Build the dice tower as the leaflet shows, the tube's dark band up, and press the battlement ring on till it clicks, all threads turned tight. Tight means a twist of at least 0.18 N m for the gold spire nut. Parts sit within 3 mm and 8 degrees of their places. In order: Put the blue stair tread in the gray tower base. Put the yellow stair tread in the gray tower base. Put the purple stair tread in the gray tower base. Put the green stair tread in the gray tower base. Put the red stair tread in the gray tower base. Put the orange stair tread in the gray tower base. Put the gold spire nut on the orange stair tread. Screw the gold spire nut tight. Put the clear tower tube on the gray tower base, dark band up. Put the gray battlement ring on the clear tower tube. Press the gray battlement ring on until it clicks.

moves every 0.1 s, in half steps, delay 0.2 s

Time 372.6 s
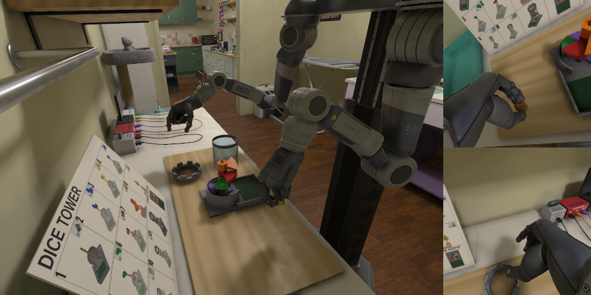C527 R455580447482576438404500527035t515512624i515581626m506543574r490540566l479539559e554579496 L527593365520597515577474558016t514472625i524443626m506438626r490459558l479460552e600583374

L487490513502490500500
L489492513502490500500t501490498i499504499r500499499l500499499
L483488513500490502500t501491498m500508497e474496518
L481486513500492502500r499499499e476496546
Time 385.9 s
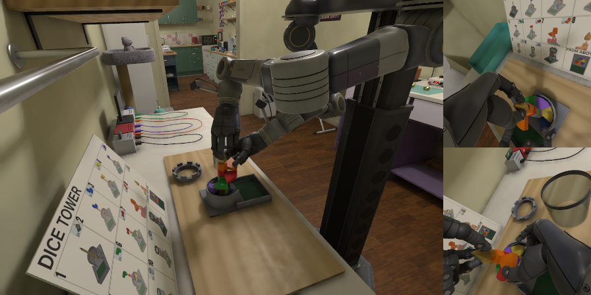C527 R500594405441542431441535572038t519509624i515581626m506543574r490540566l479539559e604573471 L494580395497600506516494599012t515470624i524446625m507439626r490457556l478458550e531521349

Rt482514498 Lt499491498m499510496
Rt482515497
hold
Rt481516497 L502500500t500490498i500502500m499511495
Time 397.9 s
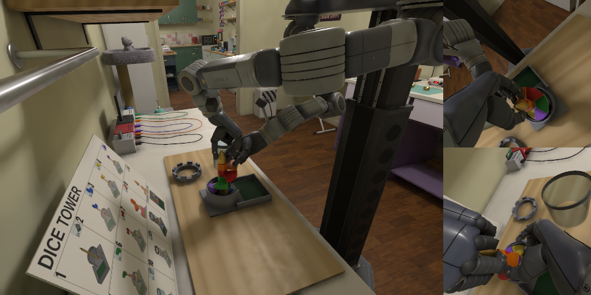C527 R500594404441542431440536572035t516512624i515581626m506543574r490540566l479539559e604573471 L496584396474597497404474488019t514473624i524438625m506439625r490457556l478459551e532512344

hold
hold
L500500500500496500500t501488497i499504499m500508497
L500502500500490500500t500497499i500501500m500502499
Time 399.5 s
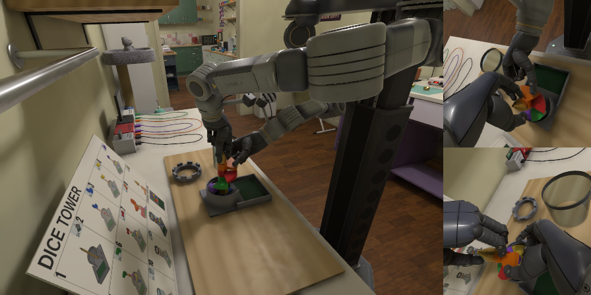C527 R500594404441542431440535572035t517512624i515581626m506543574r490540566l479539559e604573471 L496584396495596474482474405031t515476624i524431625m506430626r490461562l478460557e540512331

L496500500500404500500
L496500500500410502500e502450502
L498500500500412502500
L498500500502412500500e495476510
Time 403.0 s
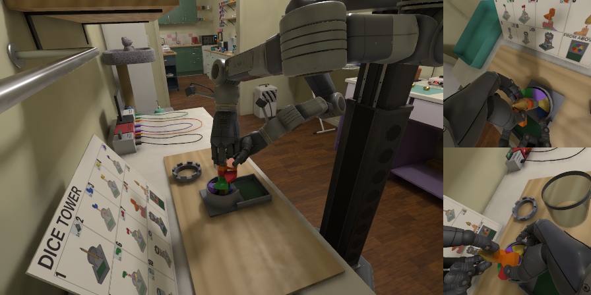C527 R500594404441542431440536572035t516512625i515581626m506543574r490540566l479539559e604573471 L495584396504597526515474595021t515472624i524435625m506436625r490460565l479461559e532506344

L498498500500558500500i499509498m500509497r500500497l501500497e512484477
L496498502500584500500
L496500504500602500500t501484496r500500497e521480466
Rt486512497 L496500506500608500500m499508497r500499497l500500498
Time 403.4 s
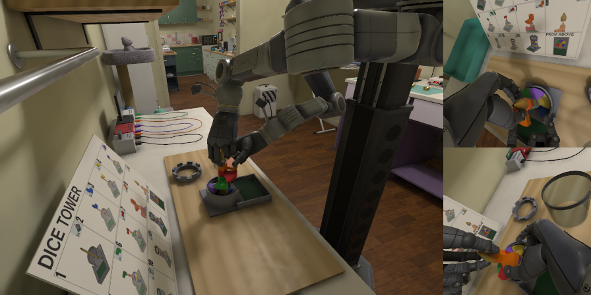C527 R500594404441542431440536572035t516512625i515581626m506543574r490540566l479539559e604573471 L495584396512597523544474586019t516471624i524436625m506437625r490460561l479461556e533505341

L498500506500610500500e527490458
L500500506502610500500e529494458
L500500506502608500500t501484495r500499498l500499498
L502500506500602500500e522500472
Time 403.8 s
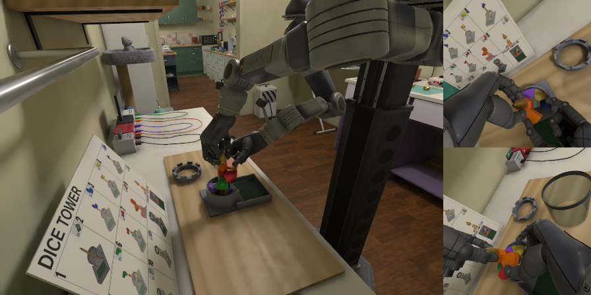C527 R500594404441542431440536572035t516513624i515581626m506543574r490540566l479539559e604573471 L495584396525596507593474526019t515471624i524436625m506437625r490460558l479461553e539502333

L502500506500596502500e515492483
L504500506500594500500r500499499l500499499
L504500506500592500500
L504500504500592500500e504540494
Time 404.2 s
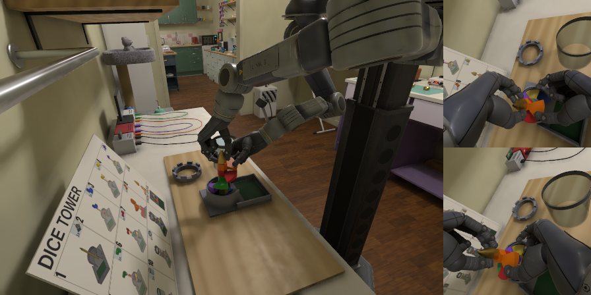C527 R500594404441542431440535572035t517512624i515581626m506543574r490540566l479539559e604573471 L495584396523597488586474455019t515471624i524436625m506437625r490459557l479460552e543501327

L506500504500594500500t501484495r499499499l500499500e496536504
L506500504500598500500
L506500502500604500500e484536521
L506500500500610500500
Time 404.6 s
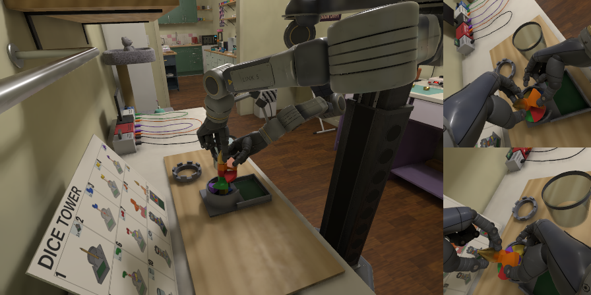C527 R500594404441542431440535572035t517512624i515581626m506543574r490540566l479539559e604573471 L495584396510596476536474411019t515471624i524436625m505437625r490458556l478459551e544508326

L508500501500610500500e471516540
L506500500500610500500e473506540
Rt486512498 L506500498500610502500
L504500496500610500500e472498546
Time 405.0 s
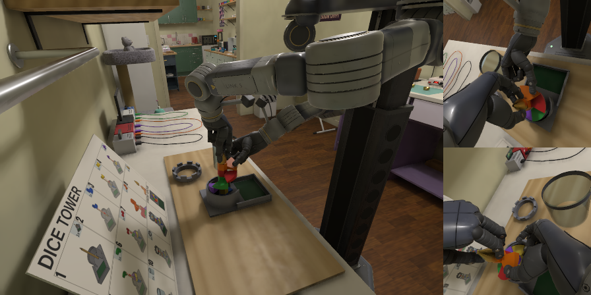C527 R500594404441542431440536572035t516512624i515581626m506543574r490540566l479539559e604573471 L495584396490597476460474412019t514471624i524437625m505437625r490457556l478458551e540515332

L504500496500610500500
L502500496500610500500e477476542
L502500496498610500500
L500500496498596500500e485480531
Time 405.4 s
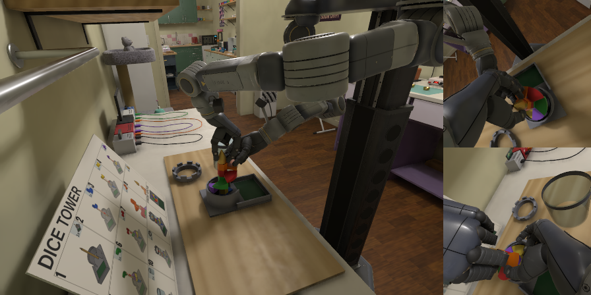C527 R500594404441542431440536572036t516512624i515581626m506543574r490540566l479539559e604573471 L496584396475597493408474471019t515471624i524437625m505438625r490457556l478458551e534515341

L500500498500554500500
L502500500500518500500
hold
hold
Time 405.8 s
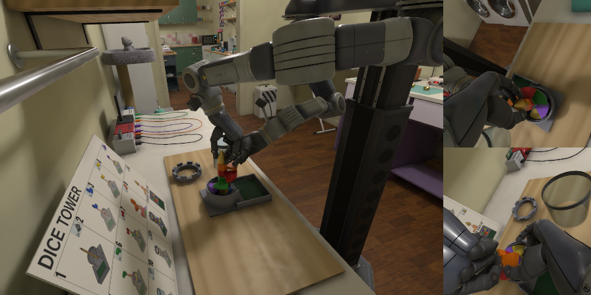C527 R500594404441542431440536572035t516512624i515581626m506543574r490540566l479539559e604573471 L496584396475597506406474524019t515471624i524437625m506438625r490457556l478458551e531510347

L502500500500496500500t500489497i499505498m500504498
L502500500500490502500t500497500i500501500m500501500
L502500502500470502500t500501500i500499500m500499500
L502500504500448500500t500502500i500497500m500497500e505508488
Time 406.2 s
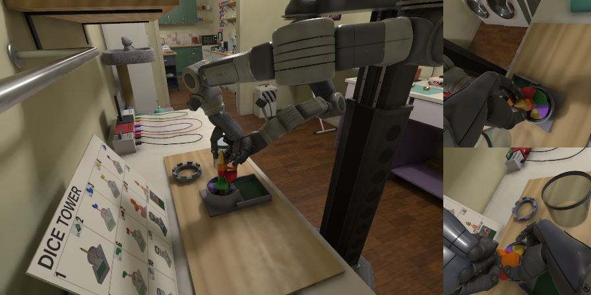C527 R500594404441542431440536572036t516512624i515581626m506543574r490540566l479539559e604573471 L496584396475597506406474523019t515472624i524437625m506438625r490457556l478458551e531510347

L500500504500422500500t501503500i500496500m500496500
L498500504500400500500t501504500i500494500m500493500r500500501l500500501e517512467
L498500506500392500500m500495500r500500503l501502503e519506463
L498500506500390500500t500501500r500501504l501503504
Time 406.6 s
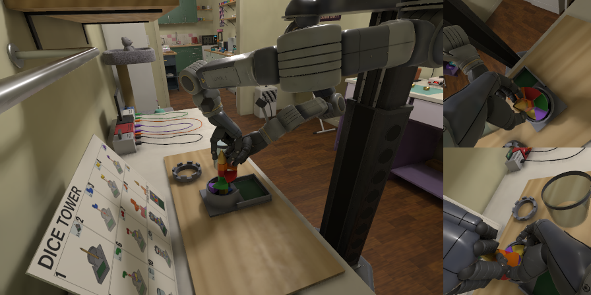C527 R500594404441542431440536572035t516512624i515581626m506543574r490540566l479539559e604573471 L496584396475597494406474478026t515475625i524434625m506434625r490457556l478458551e532512344

Rt487513498 L498500504500390500500r500502507l501503504e530500450
L494500502500392500500m501500500r500501504l501501505
L494500502500392500500r500499504l500499503e530482456
L496498504500392502500r500500502l500499503
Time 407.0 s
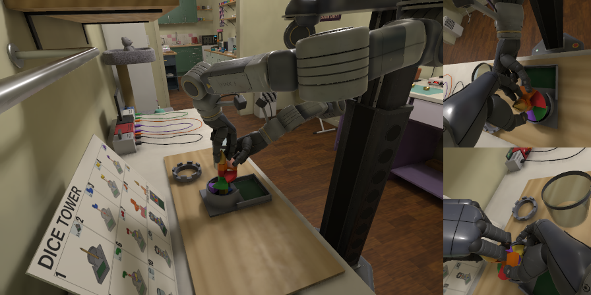C527 R500594404441542431440536572035t517512624i515581626m506543574r490540566l479539559e604573471 L496584396488597477453474416032t515477625i524430625m506430625r490459562l478462556e537513335

L496498502500394500500r500500502e523468470
L496500500502398500500
L496500500500404500500r500501501e509450493
L496500500500410500500r500501501
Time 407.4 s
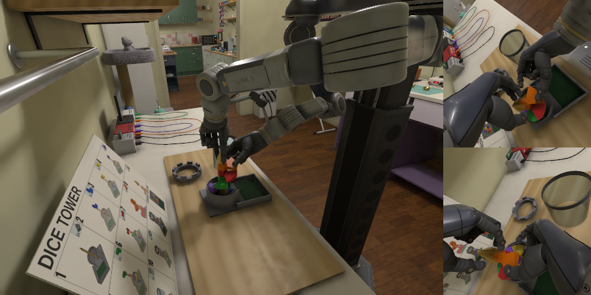C527 R501594404441542431440536572035t517513625i515581626m506543574r490540566l479539559e604573471 L495584396508596475529474408031t515477625i524430625m507430625r490459565l478461559e543508328

Rt486512498 L496500500500412500500
L498500500500412500500
Rt486511498 L498500498500412500500e493500507
L498500498500404500500e492528503
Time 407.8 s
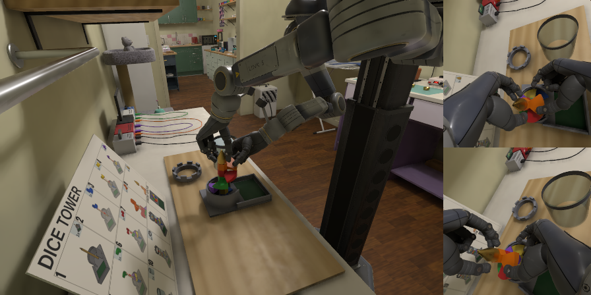C527 R501594404441542431440535572035t517512625i515581626m506543574r490540566l479539559e604573471 L495584396522597486581474447031t515477625i524430625m507430625r490460566l478461559e543498328

L500500496500394500500
L500498496500390500500e475504532
Rt487512497 L500498496500390500500
L502500496500390500500e473508540
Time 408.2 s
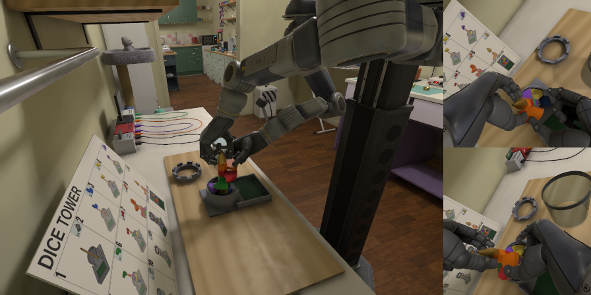C527 R500594404441542431440535572035t517512625i515581626m506543574r490540566l479539559e604573471 L495584396526597504595474516031t515477625i524430625m507430625r490460566l478461559e541500330

L504502498500390500500
L504500498498390500500e475518542
L506500500500394498500
L504500500500428500500e488510523
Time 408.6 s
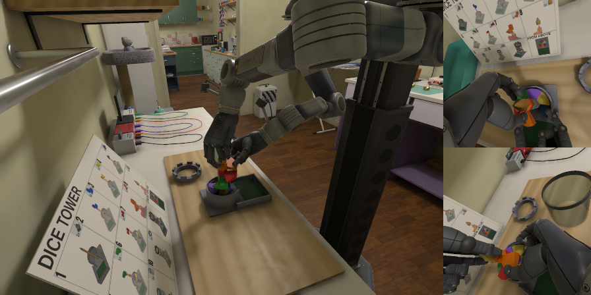C527 R500594404441542431440536572035t517512624i515581626m506543574r490540566l479539559e604573471 L495584395514597522552474581031t515477625i524430625m507430625r490460566l478461559e535502338

L502500500500472500500
hold
hold
Lt500496500i500502500m500503500
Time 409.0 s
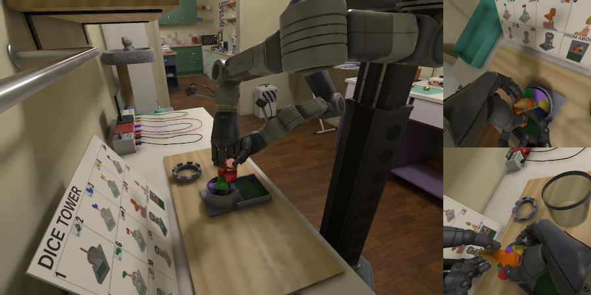C527 R500594404441542431440536572035t517512624i515581626m506543574r490540566l479539559e604573471 L495584395503597526514474596031t515477625i524430625m507430625r490460566l478461559e532505344

Rt486511498 Lt500494500i500505500m500505500
Lt500494500m500505500
Lt500494500i500505500m500505500
Lt500500499i500505500m500505500
Li500505500m500501500
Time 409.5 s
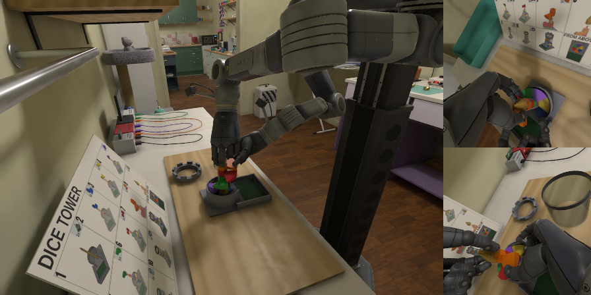C527 R500594404441542431440536572035t516512624i515581626m506543574r490540566l479539559e604573471 L495584395504596526514474595023t515473625i524434625m507435625r490460566l478461559e532505344

Lt500494499i499501500m500502499
Lt501486497i499502499m499504498r500500498l501500499
Lt501483496i499504498m499506497r500500497l501500497
L500500502498522500500i499505498
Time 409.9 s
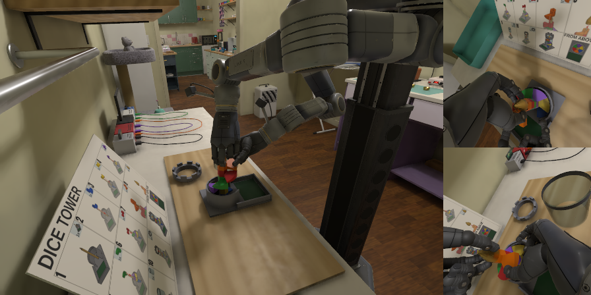C527 R500594404441542431441535572036t516512624i515581626m506543574r490540566l479539559e604573471 L495584395504597526514474595021t515474624i524437626m507437626r490460566l478461559e532505344

Rt486512498 L498500500498550500500i499506498r500500497
L498500500500576500500r500500497l501499498e514486473
L496500502500598500500t501485496m500507497l501499498
L496500504500608500500t501483495i499507498r500500497l500499498e523480464
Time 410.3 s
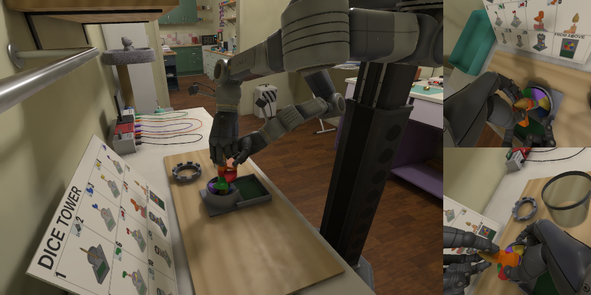C527 R500594404441542431441536572036t516512624i515581626m506543574r490540566l479539559e604573471 L495584396508597524531474591019t515471624i524436625m506437625r490460563l479461557e533504342

L498500504500608500500t501482495i499508498m500508497l500500498
L498500506500608500500r500499497l500500498e530490456
L500500506500610500500l500499498
L502500506500606500500r500499498l500499498e525500468
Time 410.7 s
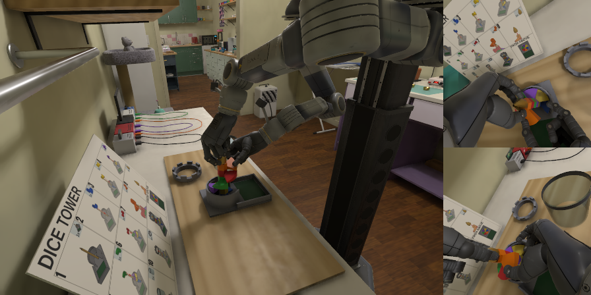C527 R500594404441542431440535572035t517512624i515581626m506543574r490540566l479539559e604573471 L495584396523597511586474543019t516471624i524436625m506437625r490460559l479460554e538501335

L502502506502598500500e518494479
L504502506502594500500
Rt487512498 L504502506500594500500t500482495i498509497r500499499l500499499
L505502506500592500500e507534489
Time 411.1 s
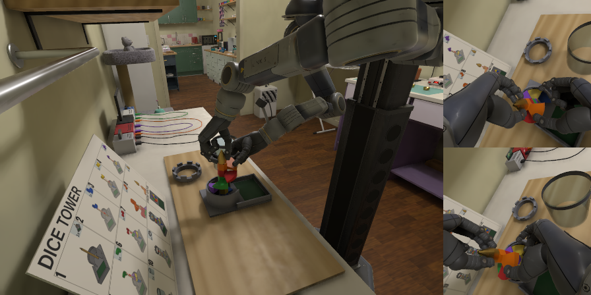C527 R500594404441542431440535572035t516512624i515581626m506543574r490540566l479539559e604573471 L495584396524597491592474469019t516470625i524436625m506437625r490459557l478459552e543499328

L506502504500594500500
L506502504500596500500
L506502502500602498500
L508502501500606498500
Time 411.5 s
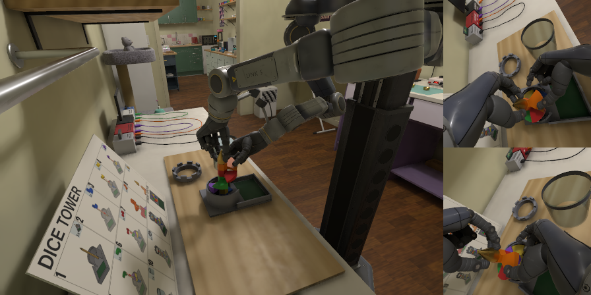C527 R500594404441542431440535572035t517512624i515581626m506543574r490540566l479539559e604573471 L495584396513597478550475417018t515470625i524436625m506437625r490458556l478458551e544506326

L508502501500610500500e475524534
L508502499498612500500e471510542
L508502499498610500500e466504549
L506502496498610500500e468500550
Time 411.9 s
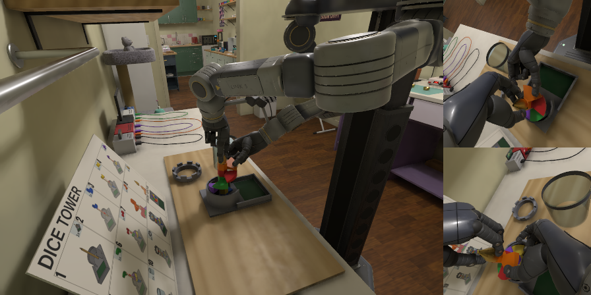C527 R500594404441542431440536572035t517512625i515581626m506543574r490540566l479539559e604573471 L495584396493597476477475406018t515470625i523437625m506437625r490458556l478458551e541515330

L506502496498610500500
L504502494498610500500e474488544
L502502494498610498500
L502500494498608500500
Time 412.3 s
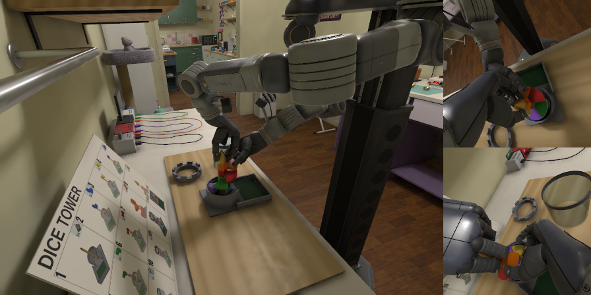C527 R500594404441542431440536572035t517512625i515581626m506543574r490540566l479539559e604572471 L496584396477597489415474454019t514471625i523437625m506437625r490458556l478458551e535515340

L502500496498574500500e488488523
L502502498498530500500
L502502500498506500500
hold
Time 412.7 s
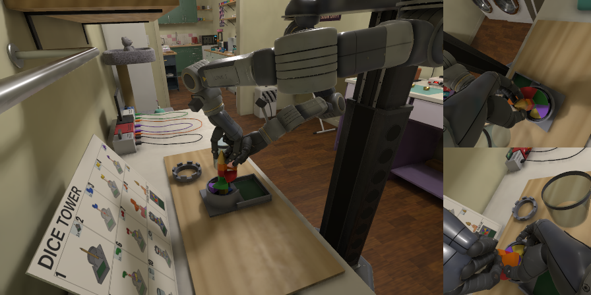C527 R500594404441542431440536572035t517512625i515581626m506543574r490540566l479539559e604573471 L496584396475597507406474521019t515471625i523437625m506437625r490458556l478458551e531513346

L500500500500500500500t499481494i499508498r499499500
hold
hold
hold
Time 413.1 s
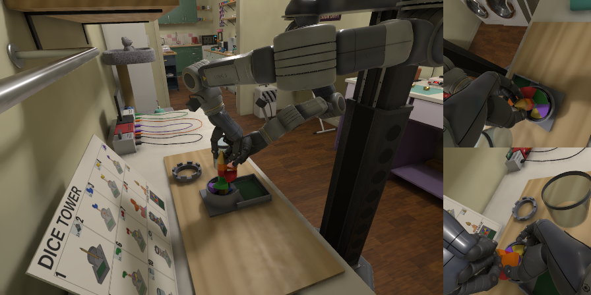C527 R500594404441542431440536572035t517512625i515581626m506543574r490540566l479539559e604573471 L496584396475597508406474524019t515471625i524437625m506437625r490458556l478458551e531512347

L500500500500500500500
hold
hold
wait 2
L502500500498498500500t500490497i499504498m500504498
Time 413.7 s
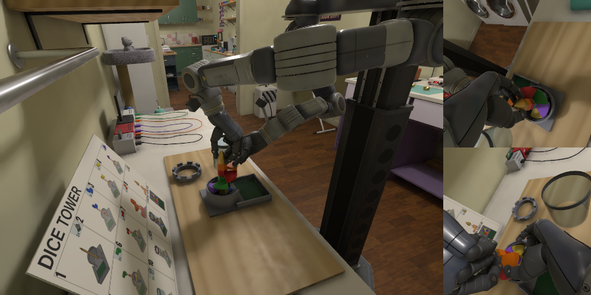C527 R500594404441542431440536572035t517512625i515581626m506543574r490540566l479539559e604573471 L496584396476597508406474524018t514471625i524437625m506437625r489457556l478458551e531512346

L502502500496490500500t500499500i500501500m500501500
L502502502498472500500t500501500i500499500m500499500
L502500502500450500500t500502500i500497500m500497500
L502502504500422502500t501503500i500496500m500495500e512506475
L500502504500400502500t501505499i500494500m500494500r500501502l500501501
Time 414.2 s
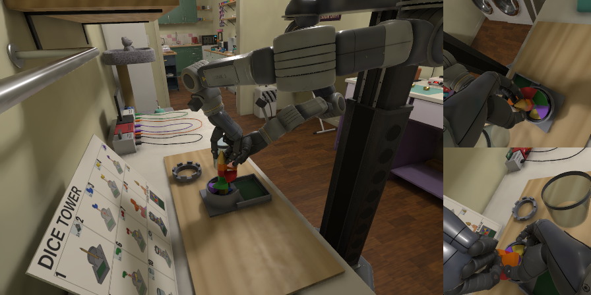C527 R500594404441542431440536572035t517512625i515581626m506543574r490540566l479539559e604573471 L496584396475597504404475514021t514473625i524436625m506437625r489457556l478458551e531513346

L500498506500394500500t501504499i500496500l501502503e519510463
L498498506500392500500t501502500r500502506l501502506
L496500506500390500500t500499500r500501504l501501503e528506456
L496500504500390500500e530496454
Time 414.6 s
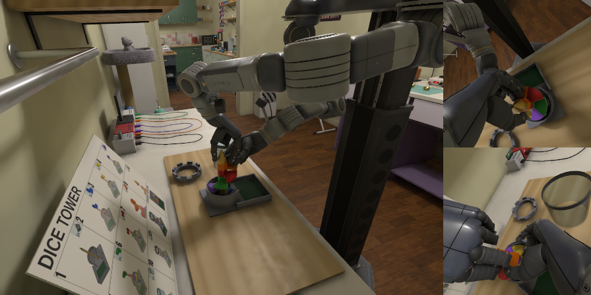C527 R500594404441542431440536572035t517512625i515581626m506543574r490540566l479539559e604573471 L496584396478597487417474450031t514477624i524431625m506431625r490458557l478459552e535515340

L496500502500392500500t500499500m501500500r500500502l500500502
L496500502500392500500l500500503e527484462
L496498502502394500500r500500502
L496498500502398500500r500500502e520464474
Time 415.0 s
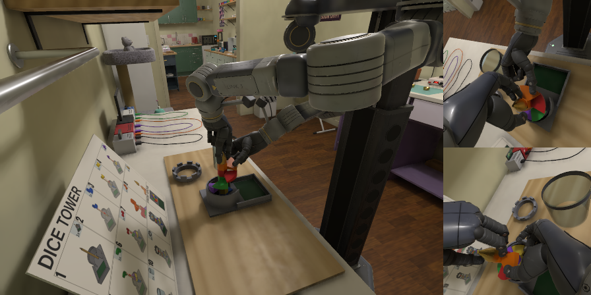C527 R500594404441542431440535572035t517512625i515581626m506543574r490540566l479539559e604573471 L495584396495596474481474405031t515477624i524430625m506430625r490459562l478460556e541515330

L496500500500404500500r500500502l501500501
L496500500500406500500r500500502e502454498
L498500500500408500500
L498500498500408500500l500501501e493480509
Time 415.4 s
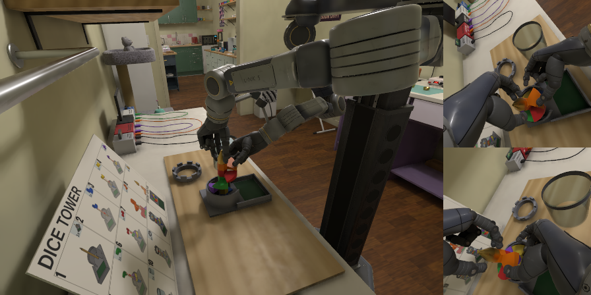C527 R501594404441542431440535572035t517512625i515581626m506543574r490540566l479539559e604573471 L495584396514597478552474419031t515477624i524430625m507430625r490459564l478460558e545508325

L498500498500406500500
L498500498500402500500
L498498498500398500500e478490528
L500498496500394500500
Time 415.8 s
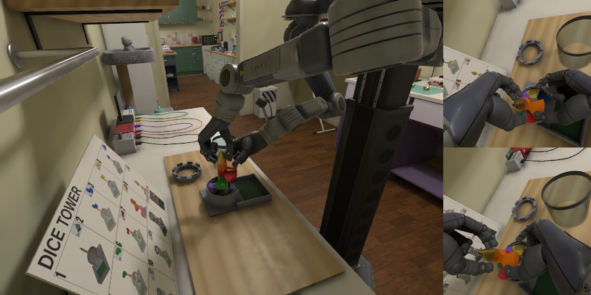C527 R500594404441542431440535572035t517512625i515581626m506543574r490540566l479539559e604573471 L495584396525597492592474471031t515477624i524430625m507430625r490459566l478461560e543502327

L502500496500392500500e471506542
L502502498500390500500
Rt487511497 L504500498500390500500e472512544
L506500498500390500500
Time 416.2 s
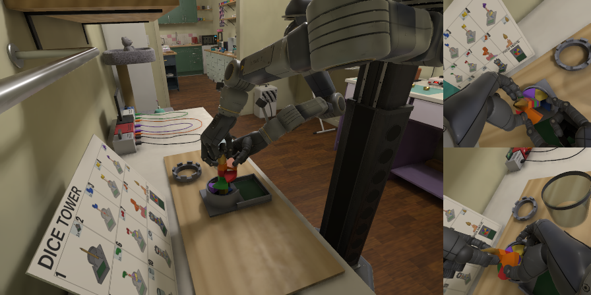C527 R500594404441542431440536572035t517512625i515581626m506543574r490540566l479539559e604573471 L495584396523597512585474545031t515477624i524430625m507430625r490459566l478461560e538502334

L504500498500396500500e481522535
L504500500500432498500
L502500500500474498500
L502500502500496500500
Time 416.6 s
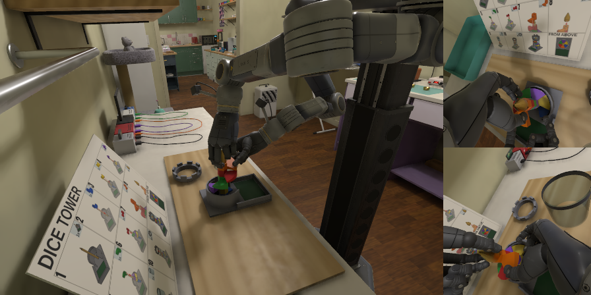C527 R500594404441542431440536572035t517512624i515581626m506543574r490540566l479539559e604573471 L495584395506597525525474593031t515477624i524430625m507430625r490459566l478461560e533506342

L500500500
Lt500496500i500503500m500503500
Rt486512499 Lt500494500i500504500m500505500
Li500504500m500505500
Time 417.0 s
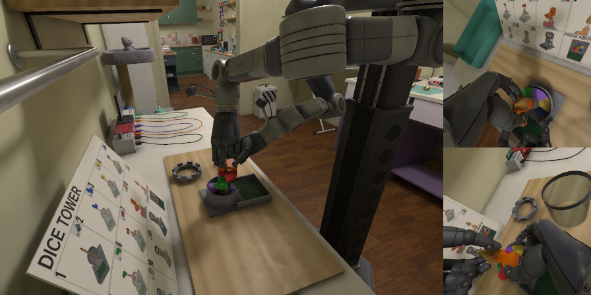C527 R500594404441542431441535572035t517512624i515581626m506543574r490540566l479539559e604573471 L495584395504597526514474596031t515477624i524430625m507430625r490459566l478461560e532507343

Lt501500500i500504500m500505500
Lt500501500i500504500m500505500
L500500500i500505500m500503500
Li500505500m499500500
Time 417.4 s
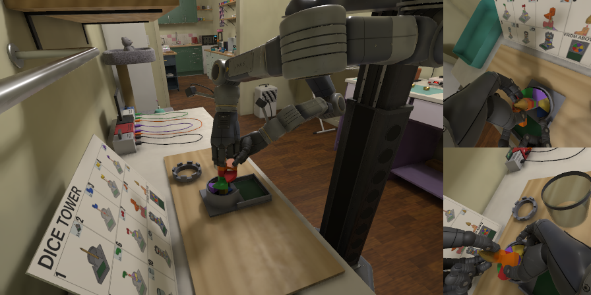C527 R500594404441542431440536572035t517512625i515581626m506543574r490540566l479539559e604573471 L495584395504597526514474596023t515473625i524435625m507435625r490459566l478461560e532507343

Lt500496499i500501500m500502499
Lt501489498i499503499m500505498r500500499l501500499
Lt501488497i499504498m500506498r500500497l501500497
Rt486512497 L500500502500504500500t501488497i499506498
L500500502500524500500t501488497m499507498r500500497
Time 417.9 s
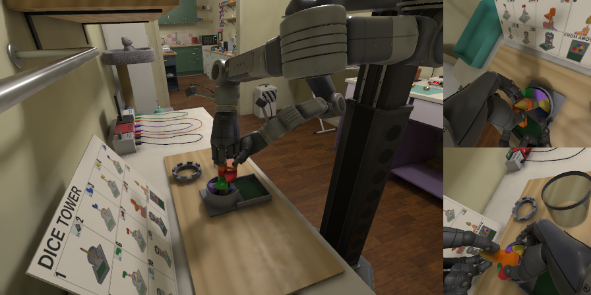C527 R501594404441542431440536572035t517512625i515581626m506543574r490540566l479539559e604573471 L495584395504597525514474596020t515473625i524437626m507437625r490459565l479461559e532507343

L498498502500552500500r500500497l501499497e507484487
L496498502500580500500
L496500504500600500500m500506497r500500497e521480464
Rt486511497 L498500506502608500500r500499497l500500498
